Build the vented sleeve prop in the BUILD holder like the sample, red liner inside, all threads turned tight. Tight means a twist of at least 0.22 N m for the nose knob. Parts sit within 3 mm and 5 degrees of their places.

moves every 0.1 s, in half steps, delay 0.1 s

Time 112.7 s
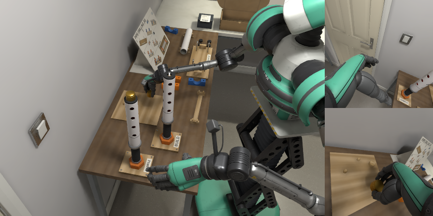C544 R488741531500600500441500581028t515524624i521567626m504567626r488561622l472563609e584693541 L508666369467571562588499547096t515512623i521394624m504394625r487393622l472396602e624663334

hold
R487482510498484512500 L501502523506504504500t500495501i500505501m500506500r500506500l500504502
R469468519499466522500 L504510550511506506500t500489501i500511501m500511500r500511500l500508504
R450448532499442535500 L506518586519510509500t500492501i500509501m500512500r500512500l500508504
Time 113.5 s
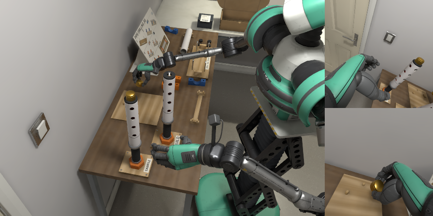C544 R473726538468595494411472535029t515524624i521567626m504567626r488561622l472563609e591686557 L509670395469554578593500537082t515501624i521405626m504405625r488406622l472405607e623674340

R449416502530416546500e471384575 L505528626531514511500t500494500i500502500m500502500l499500500
R462430498528436536500 L503524611527512508500t500483499i500508500m500505500
R477448497521456524500 L503520596525512507500t499500500i500499500m500501500l500501500
R486460493518466516500 L503518585522512506500t500507499i500498499
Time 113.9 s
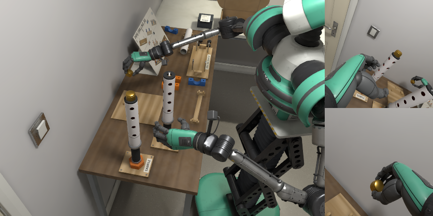C544 R463711538447584489418446481029t514524624i521567626m504567626r488561622l472563609e587666571 L510676420474535590596500528062t515488625i521412626m504409625r488407622l472406607e620687351

R488462492517470515500 L504520592524512505500t500512500i500496499
R491464493517472515500 L505524604526512506500m500499500l501501501
R491462489521468513500 L504526613526512506500t500502500l501502501
R492458482525462513500e476448499 L504526613526514506500l500501501
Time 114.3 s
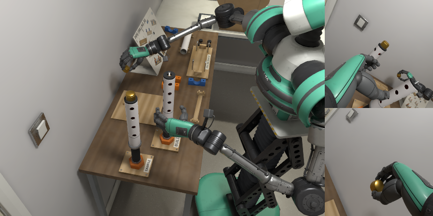C544 R460704536441580487430442458029t514524624i521567626m504567626r488561622l472563609e581651574 L511679440481518597598500519076t515499625i521408625m504408625r488407622l472406607e618695362

R494444470532454515500e477452497 L503522601523512503500l500499500
R497438458541448515500e471452493 L503516575519508503500
R499424446546442517500 L502512551513506501500
R507414430554432514500 L500508526
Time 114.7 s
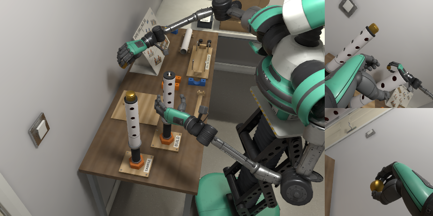C544 R459692530437576486456450426029t514524624i521567626m504567626r488561622l472563609e576641574 L512683459488503599599501512076t515499624i521408625m504408625r488407622l473406608e613700372

R516406413561426511500
R527406404566424507500 L502500499502500499500
R536410400564424502500
R549414399560422494500 L502500499500500500500
